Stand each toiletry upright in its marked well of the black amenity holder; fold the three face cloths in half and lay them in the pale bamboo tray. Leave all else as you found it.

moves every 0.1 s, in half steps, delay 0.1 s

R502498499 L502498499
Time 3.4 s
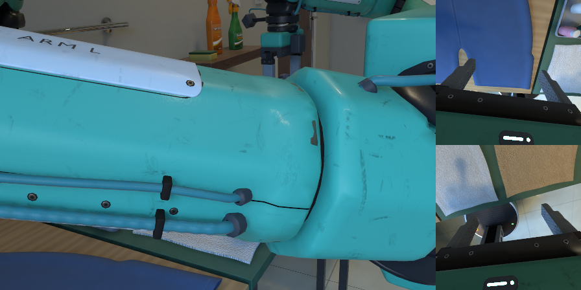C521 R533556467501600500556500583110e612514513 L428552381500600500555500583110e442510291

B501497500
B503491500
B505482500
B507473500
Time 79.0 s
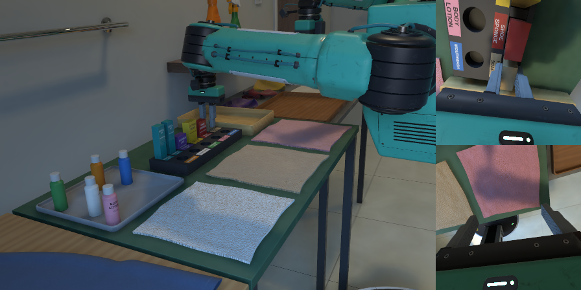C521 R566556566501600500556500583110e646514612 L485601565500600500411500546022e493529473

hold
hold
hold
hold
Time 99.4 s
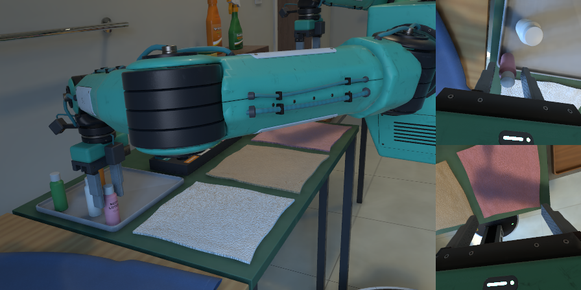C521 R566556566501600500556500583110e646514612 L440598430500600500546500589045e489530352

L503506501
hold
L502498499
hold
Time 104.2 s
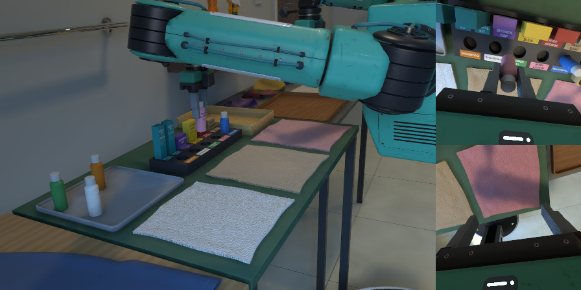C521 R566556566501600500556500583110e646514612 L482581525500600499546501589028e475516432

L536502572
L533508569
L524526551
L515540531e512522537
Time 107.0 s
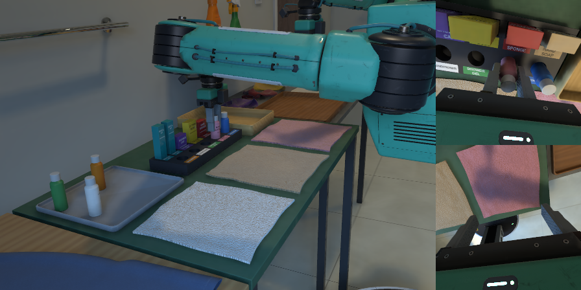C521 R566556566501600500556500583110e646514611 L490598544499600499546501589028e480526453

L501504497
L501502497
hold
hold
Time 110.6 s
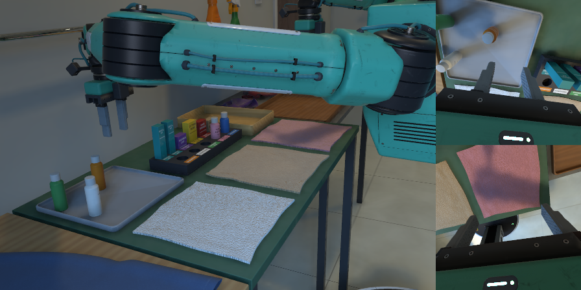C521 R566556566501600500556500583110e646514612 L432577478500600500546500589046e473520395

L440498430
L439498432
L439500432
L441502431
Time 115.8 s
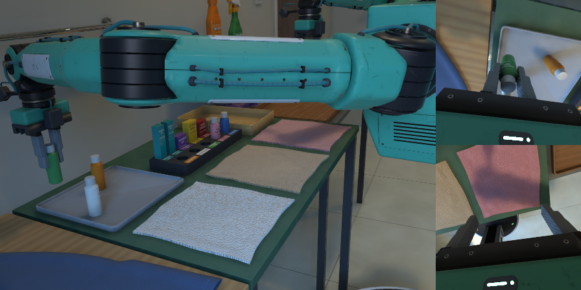C521 R566556566501600500556500583110e646514612 L406581449500600500546500589028e474525385

L517426515e502468513
L533440529
L548464545
L555486555
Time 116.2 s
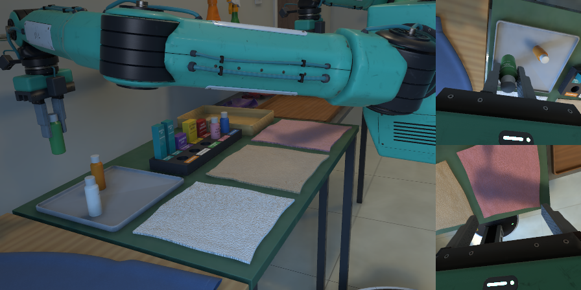C521 R566556566501600500556500583110e646514612 L411567453500600500546500589028e475519386

L557498558
L560498559e499490517
L562498558
L560496559
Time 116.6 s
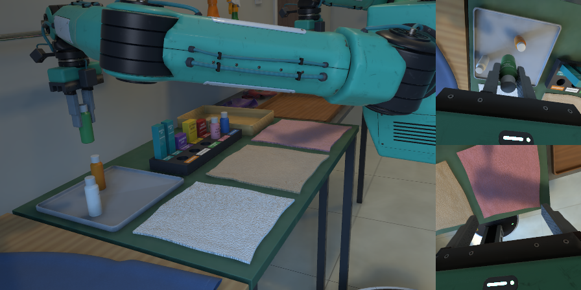C521 R566556566501600500556500583110e646514612 L423566467500600500546500589028e474517389

L560500559500500500500
L560500559
L559498557e498492533
L559498557e498488537
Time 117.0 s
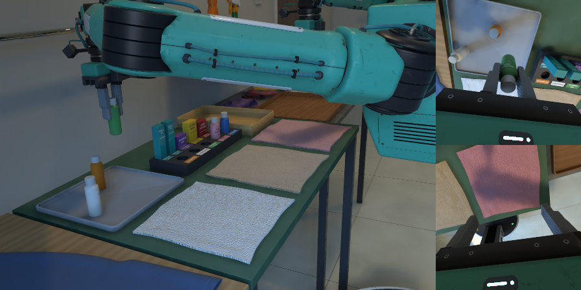C521 R566556566501600500556500583110e646514612 L435567480500600500546500589028e474516394

L559498557
L559498557
L559498557
L559498557e500492548
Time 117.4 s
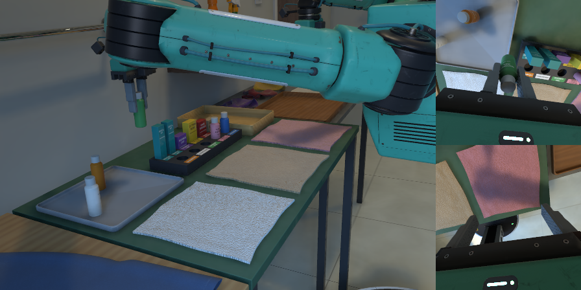C521 R566556566501600500556500583110e646514612 L448567493500600500546500589028e473514402

L559498557e501490549
L559496557e502492551
L559498557e503496553
L559498557e506496556
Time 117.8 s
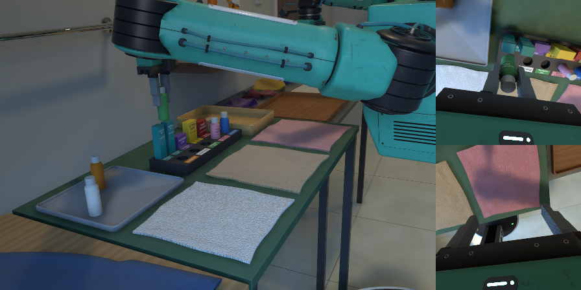C521 R566556566501600500556500583110e646514612 L461566506500600500546500589028e473512413

L559498557e507496558
L559498557e509496561
L559498557e511496557
L558502555
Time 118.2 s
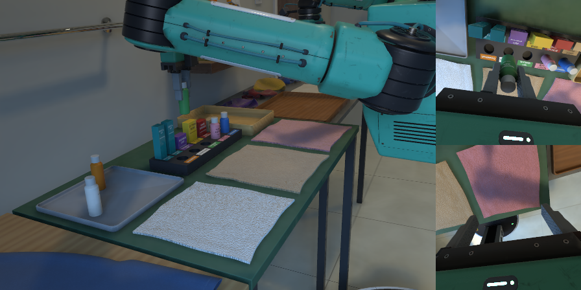C521 R566556566501600500556500583110e646514612 L473567519500600500546500589028e475511425

L551518548
L541540540
L524560522
L509572506e496534512
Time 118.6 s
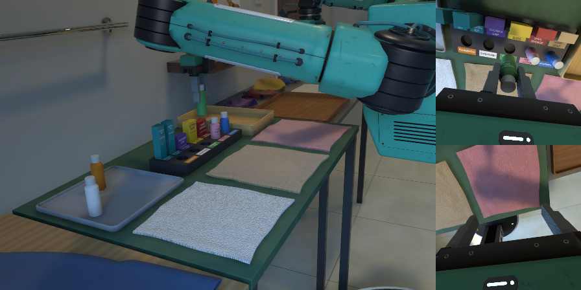C521 R566556566501600500556500583110e646514612 L483573530500600499546500589028e477512437

L501572497503500501500e494532506
L501560497
L501542497
L501524497
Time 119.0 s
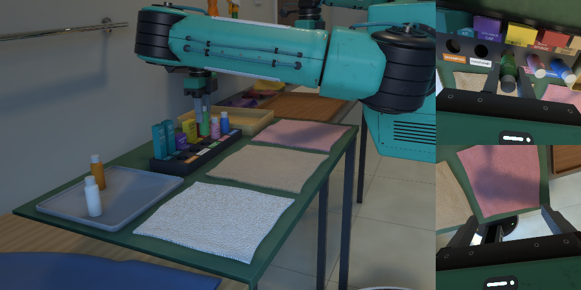C521 R566556566501600500556500583110e646514612 L483588530500600500546500589028e476519439

L501508497
hold
hold
hold
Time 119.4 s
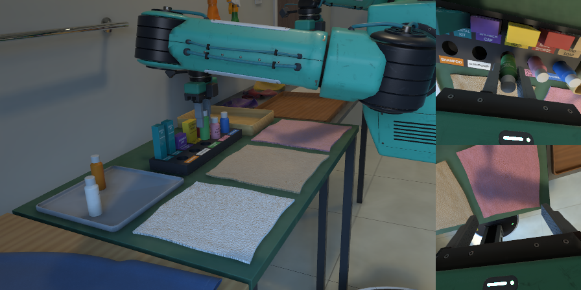C521 R566556566501600500556500583110e646514612 L483590530500600500546500589028e475521439

hold
hold
L499500496
hold
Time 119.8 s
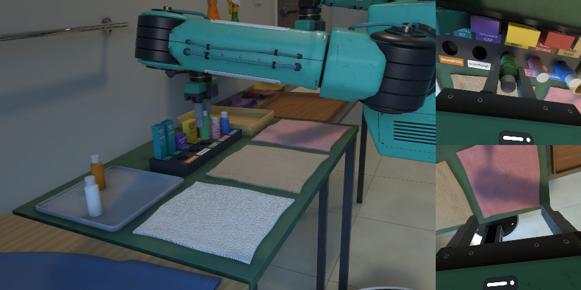C521 R566556566501600500556500583110e646514612 L483590530500600500546500589028e475521439

hold
hold
L501502497
L502506496
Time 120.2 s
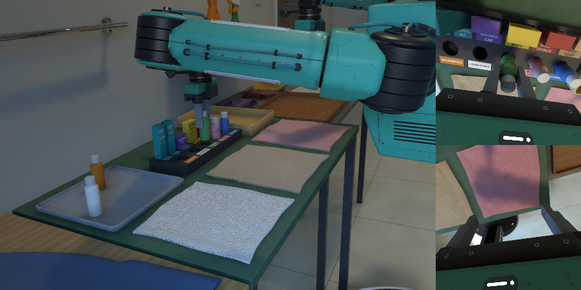C521 R566556566501600500556500583110e646514612 L483590530500600500546500589028e475521438

L502508496
L501506497
L501508497
L501512497
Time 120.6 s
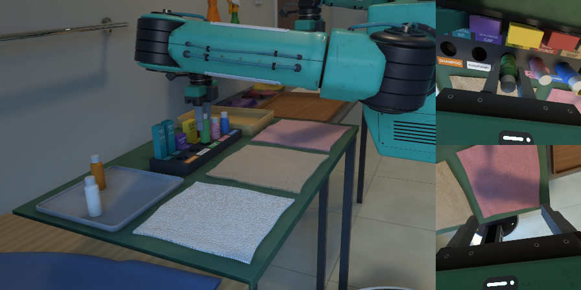C521 R566556566501600500556500583110e646514612 L483592530500600500546500589028e475522438

L501514497
L499516498
L500516500
L502516499
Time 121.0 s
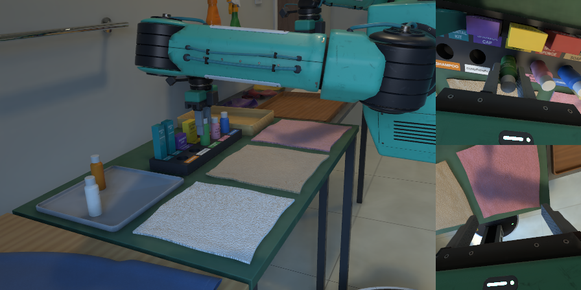C521 R566556566501600500556500583110e646514612 L483596530500600500546500589028e475524439

L501512497
L501508497
L501504497
hold
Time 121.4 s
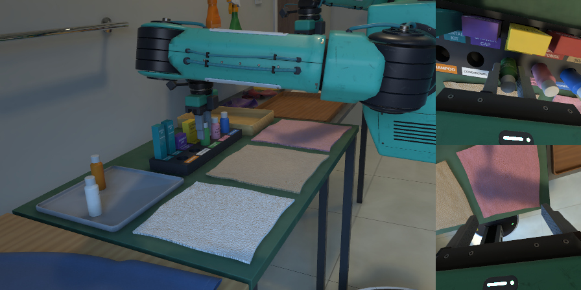C521 R566556566501600500556500583110e646514612 L483599530500600500546500589028e475526439

L501500497
hold
hold
hold
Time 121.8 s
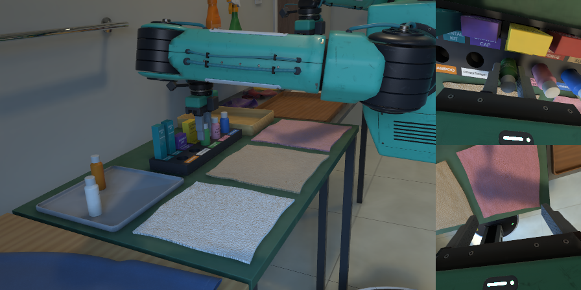C521 R566556566501600500556500583110e646514612 L483599530500600500546500589028e475526439

L501498497500500500515
hold
hold
L502498499
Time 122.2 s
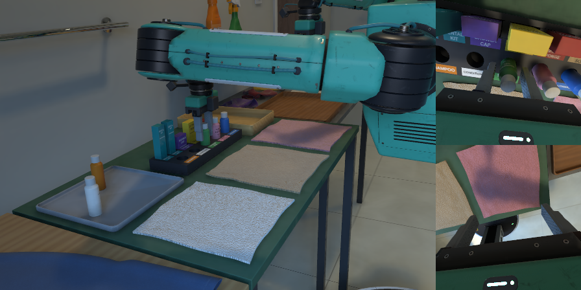C521 R566556566501600500556500583110e646514612 L483599530500600500546500589043e475526439

hold
hold
hold
L501488497500500500503e502490499
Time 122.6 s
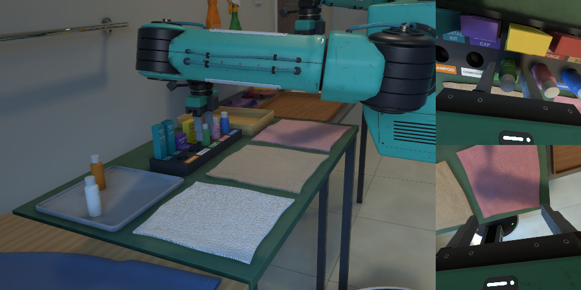C521 R566556566501600500556500583110e646514612 L483599530500600500546500589043e475526439

L501476497
L501456497
L499438496
L497422492
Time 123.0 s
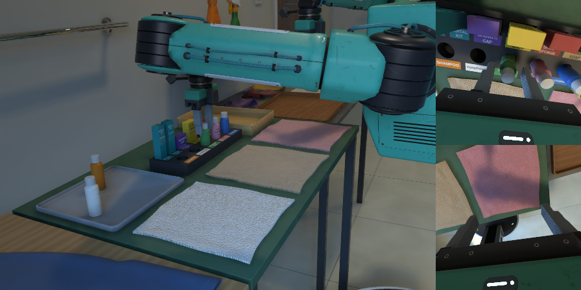C521 R566556566501600500556500583110e646514611 L483593530500600500546500589046e475523439

L493420486e502464484
L476442460e496470464
L461470437e488486438
L452490424e486498428
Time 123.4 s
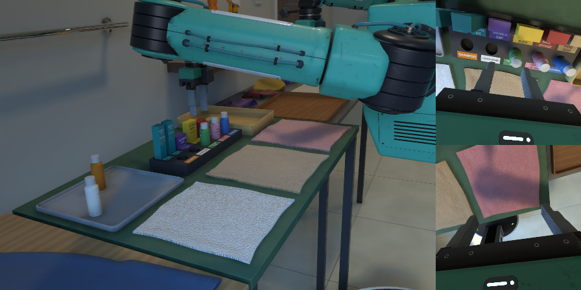C521 R566556567501600500556500583110e646514612 L480579524500600500546500589046e475516434

L451496422
L451498422
L452498424
L452500424
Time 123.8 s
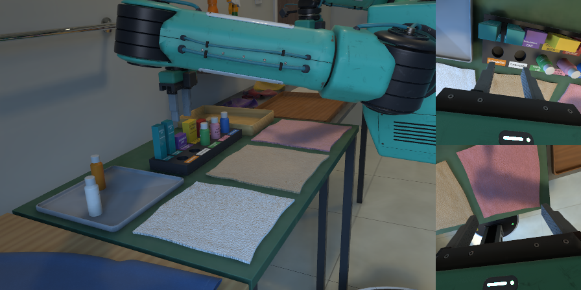C521 R566556566501600500556500583110e646514612 L469578507500600500546500589046e472516417

L452500424e500502435
L452498424
L453496425
L452500424
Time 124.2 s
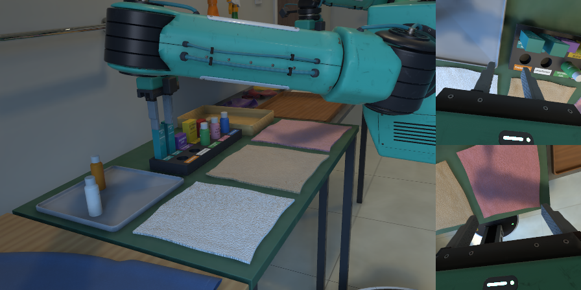C521 R566556566501600500556500583110e646514612 L459578491500600500546500589046e473517401

L452500424
L452498424e510506443
L452498424e513502446
L453498425
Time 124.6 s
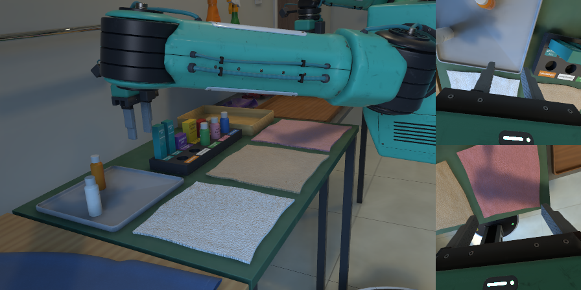C521 R566555566501600500556500583110e646514612 L448578474500600500546500589046e475519387

L453498425
L452498424
L452498424
L453500425e515504461
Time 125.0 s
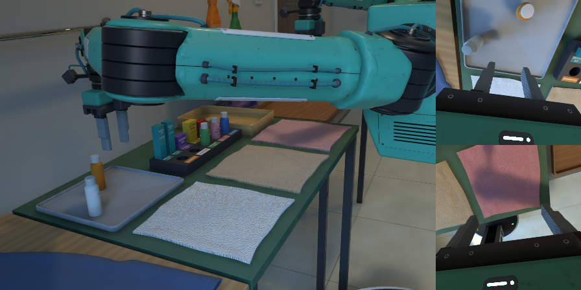C521 R566556566501600500556500583110e646514612 L438578457500600500546500589046e478522375

L456506429
L463520440
L474536457
L486534478
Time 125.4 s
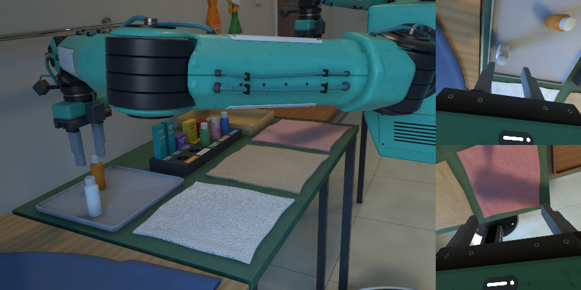C521 R566556566501600500556500583110e646514612 L429582443500600500546500589046e481524367

L497524492
L502510499
hold
hold
